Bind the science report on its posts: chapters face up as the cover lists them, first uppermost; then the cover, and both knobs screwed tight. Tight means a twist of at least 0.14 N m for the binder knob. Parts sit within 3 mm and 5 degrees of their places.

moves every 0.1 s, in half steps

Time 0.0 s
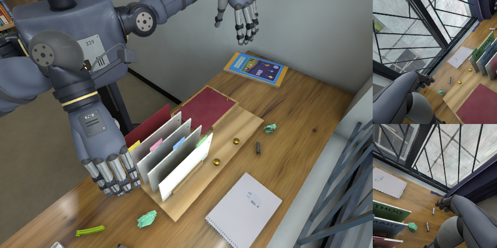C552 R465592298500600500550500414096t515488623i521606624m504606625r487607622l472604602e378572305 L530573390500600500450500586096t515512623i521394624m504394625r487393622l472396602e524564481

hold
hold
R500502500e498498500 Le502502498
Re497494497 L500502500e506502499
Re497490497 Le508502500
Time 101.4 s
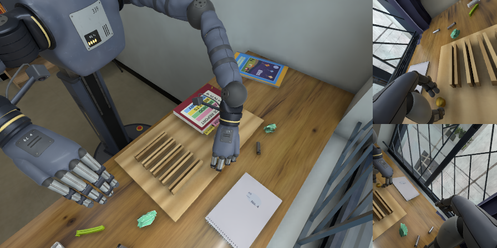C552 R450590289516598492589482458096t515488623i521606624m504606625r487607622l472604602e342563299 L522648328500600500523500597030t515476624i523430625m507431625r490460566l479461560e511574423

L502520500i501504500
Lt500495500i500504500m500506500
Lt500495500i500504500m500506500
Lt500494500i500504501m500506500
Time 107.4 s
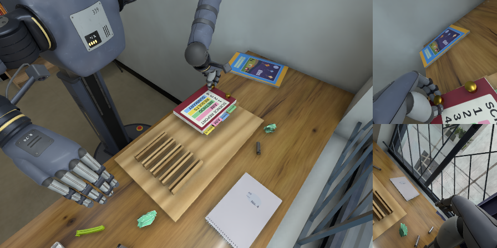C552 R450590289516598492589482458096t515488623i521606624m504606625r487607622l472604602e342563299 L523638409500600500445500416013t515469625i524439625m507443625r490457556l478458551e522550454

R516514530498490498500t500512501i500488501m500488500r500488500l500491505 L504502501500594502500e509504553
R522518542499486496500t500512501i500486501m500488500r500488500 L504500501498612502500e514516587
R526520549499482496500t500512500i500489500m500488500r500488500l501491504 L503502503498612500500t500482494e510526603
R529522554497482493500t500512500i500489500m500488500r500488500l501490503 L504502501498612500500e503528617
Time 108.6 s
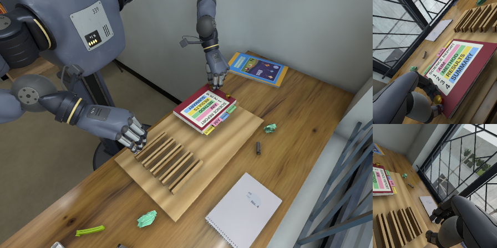C552 R465604320528596497595472490018t515528625i521561626m504562626r488563622l472565610e353566294 L524639409500600500461500592012t515469625i524439626m507443625r490457556l478458551e515550501

R510508519500494498500t500505498i500494498m500498499l500496500 L498500500500534502500
R511508517500494498500t500501500i500498500m500499500r500498500 L498500500500532500500e500464473
R509508516500494498500t500505499i500497499m500498500r500499500 L500500500500532500500t500483495m499507497e500482482
R508508518498494498500t501516495i499493497m500495498 L502500498500534498500t500488497i499508498m499505498e502508498
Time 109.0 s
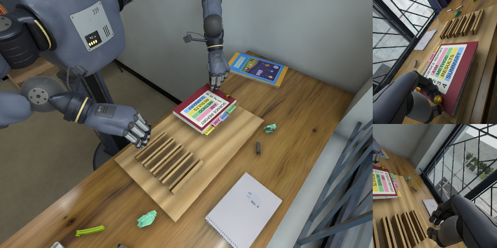C552 R467606324529596498595471494009t515534624i521557625m504559625r488560622l472561609e356568293 L524639409499600500484500599012t515468625i524438626m506443625r490457556l478458551e515543497

R511508523498494498500t500499500i500501500m500500499 L502500498500540498500
R513510523500492498500t500496501m500502500 L502500500500542500500t500486496i499509497e504564528
R513510523500492498500 L500500500500544502500t500484495m500505497
R513510523500492498500t500498501m500501501 L500500500500544500500t500483495i498510497m500506497e503558515
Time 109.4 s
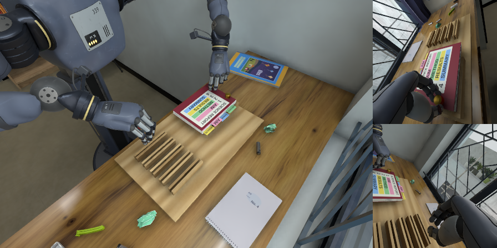C552 R470608328531595500595469499007t515536624i521558625m504558625r488559622l472561609e360569291 L524639409499600500514500599012t515469625i524439626m506444625r490457556l478458551e516554501

R513512525500492498500 L500500500500548500500t500482494i498511496
R519516535501488496500 L500500500500568500500m500507497
R524520548499484494500 L498500500498590500500t500483495
R531526554499482494500 L498500500498604500500t501483495
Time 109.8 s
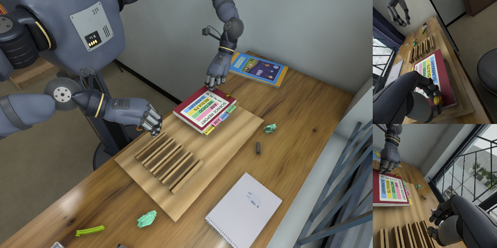C552 R473611336534594502594466508009t515535624i521558625m504559625r488559622l472561609e366572290 L524639409500600500559500581012t514468625i525439625m506443625r490457556l478458551e519563496

R532528558501482494500 L498500500500610500500e523516413
R530528558501482494500 L498500500500612500500
R529530555501480494500 L498500502500612500500e514502401
R529532554501480494500 L498500502500612498500
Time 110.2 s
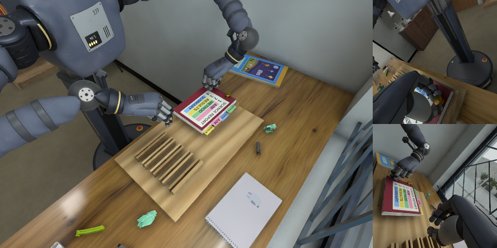C552 R480617349537593508590463520009t515535624i521558625m504559625r488559622l472561609e378579289 L524639408499600499599501512012t514468625i525439625m506443625r490457556l478458551e524566477

R528534549502480492500e542530503 L497500503500612498500e501494412
R522536540502482492500e530522503 L499500504500612500500
R514538528501482494500e520518504 L499500504500612500500
R510540519503480495500 L499500504500612498500
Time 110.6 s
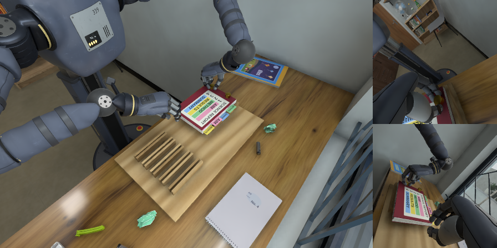C552 R484625358539591515585458532009t515535624i521558625m504559625r488559622l472561609e385585290 L523639409499600499576500435012t514468625i525439625m506443625r490457556l478458551e524564461

R510540512503480495500 L500500502500608498500t502485496i498509497m500506497e494484462
R508542510503482495500 L500500502502568500500t501494499i499504499m500503499
R507544508503482495500 L500498502502518500500t500501500i500499500m500499500
R505544505503480495500 L504500501500460500500t499502500i500498500m500498500
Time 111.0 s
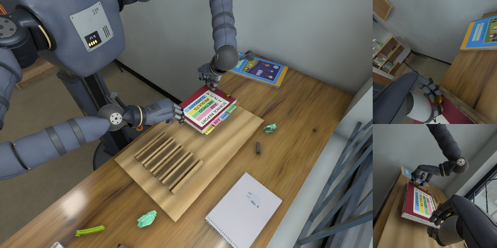C552 R486634361540589523578454543009t515535624i521558625m504559625r488559622l472561609e387587290 L523638409500600500536500407014t515470625i525438626m506443625r490457556l478458551e523562456

R505544503503480495500 L506502501500416500500t499502500i500497500m500497500e503512523
R505538503501484494500 L504502501500394500500t500503500i500496500m500496500
R505530503501488496500 L502500500500390500500t501504500i500496500m500492500r500501504l500501503e506512557
R505522505 L500500502498388500500t501502499i499498500m500492499
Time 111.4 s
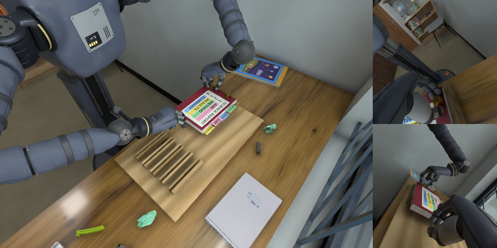C552 R487642362540587529570450551009t515535624i521558625m504559625r488559622l472561609e392585290 L524639409500600501587500451023t514473625i525434626m506437626r490457557l478458551e524565464

R507516508 L500500502498390500500m500495500r500503504l501502506e502504582
R505512507500500500500 L498500502500390502500m500499500r500501505l500501503
R507504506 L500498500500390502500m500501500r500501505l500500503e491498596
R507502508 L500500500498388500500r500500504l500500502
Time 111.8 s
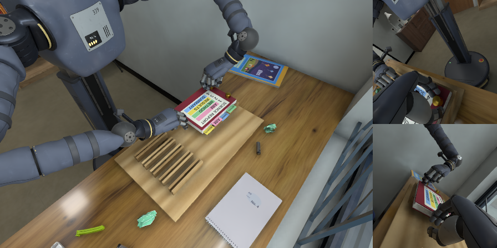C552 R488645363540587530569450552009t515535624i521558625m504559625r488559622l472561609e394587291 L524639409500600501596500529026t515474624i524433626m506432625r490460563l478460557e523566482

R507502508 L498500500498390500500e480488598
R507502508 L498498500498394500500r500500501
R507500506e504506501 L500498500498400500500r500500501l501500501e476474571
L498500500498414500500
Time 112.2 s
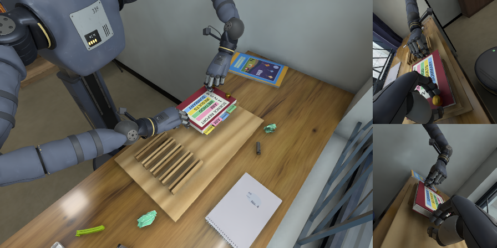C552 R490645365540587530570450552009t515535624i521558625m504559625r488559622l472561609e395589292 L524639409500600501547499588025t515474624i524433625m506433625r490460566l478460558e518562499

R502500502 L498498498498432500500l500501501e486464528
L498498498500446502500l500501501
R500500500 L500498500500452502500
L500500500500452500500
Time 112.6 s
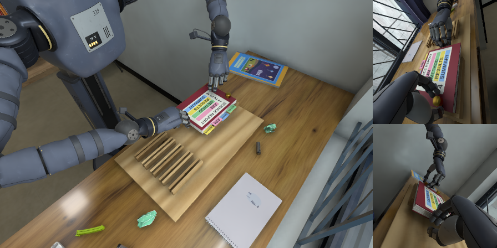C552 R490645365540587530569450552009t515535624i521558625m504559625r488559622l472561609e395590292 L524639409500600500505500600025t515474624i524433625m506433625r490460566l479461560e515555503

L498500502500450500500e496492507
L496500499500450500500e497528516
L500500500500450500500e496548520
L504500501500450500500
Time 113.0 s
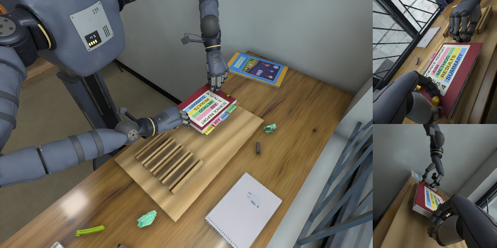C552 R490645365540587530569450552009t515535624i521558625m504559625r488559622l472561609e395589292 L523639409500600500470500595025t515474624i524433625m506433625r490460566l479461560e514559506

L504500501500440500500
L500500498500424500500
L500500498500412498500
L500498498500402498500
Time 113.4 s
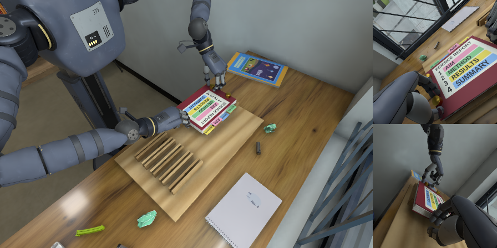C552 R490645365540587530569450552008t515535624i521558625m504559625r488559622l472561609e395589292 L524639409500600500426499567025t515474624i524433625m506433625r490460566l479461560e516565502

L500500498500394500500e530522408
L500500498500390500500
L500500498502390500500t500496500i500505500m500505500e521524388
L498502500502390500500
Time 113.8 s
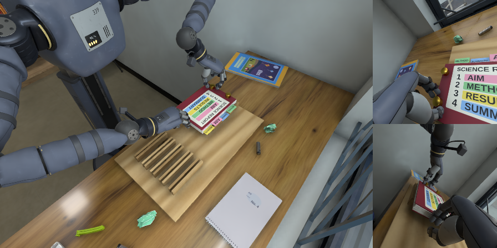C552 R490645365540587530570450552008t515535624i521558625m504559625r488559622l472561609e395589292 L524639409500600499400500494023t515473624i524434626m506434625r490460566l479461560e523571483

L498502502502400500500t500496500i500505500m500505500e507504405
L498500502504438501500t500496500m500503500
L500498500t500501500m500501500
Lt501494498i499503498m500503498r500500499l500500499
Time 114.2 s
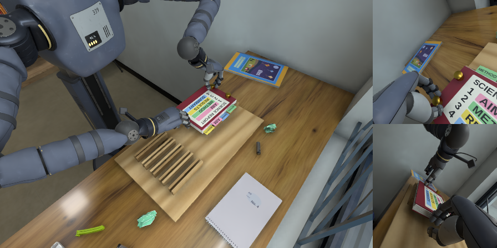C552 R490645365540587530569450552008t515535624i521558625m504559625r488559622l472561609e395589292 L524639409500600500414500449017t515470624i524439626m506437626r490460566l479461560e524571470

Lt502489497i499506498m500506497r500500497l501500497
L500500500500500500500t502486496i499506498m500506497
Lt501490498i499505499m500504499r500500497l501499497
L500500500500528500500t501486496i499506498m499506498r500500497l501500497
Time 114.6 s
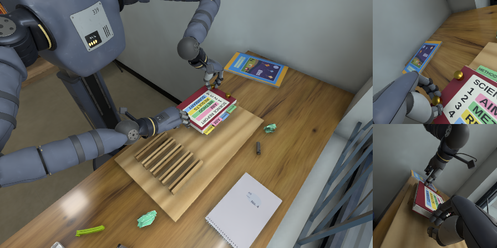C552 R490645365540587530569450552008t515535624i521558625m504559625r488559622l472561609e395589292 L524639409500600500414500449014t515468624i524440625m507439625r490460563l479461557e524571470

L500500502500570500500i499507498r500500497l500500498e499476551
L500500502500598502500i499508498m500508498r500500497l500500498
L500500502500608502500t501486496r500500497l500500498e488474602
L500500502498610500500t501485495m500507497l500499498
